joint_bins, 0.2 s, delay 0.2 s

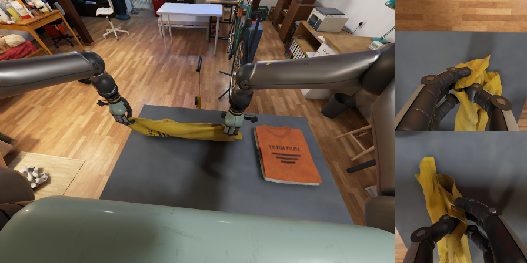R joints 103 24 -117 98 -67 9 -12, 530 -118 178, 0 0 -100, -100 8 0, 4, tips 0 -8 144, 23 0 146, 0 13 146, -23 -1 144. L joints 104 56 -118 89 -73 7 -62, 548 409 184, 1 0 -100, 100 -9 1, 1, tips 0 9 144, 23 5 142, 0 -10 149, -23 4 143. Torso joints 799. Base. Head 5 55. Camera 129 8 735, 57 5 -82, 9 -100 0

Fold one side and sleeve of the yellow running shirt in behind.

136 128 132 125 123 133 124 0 128 128 128 128 128 128 128 128 128 128 128 128 140 126 126 126 124 132 129 0 128 128 128 128 128 128 128 128 128 128 128 128 128 128 128 128 128 128
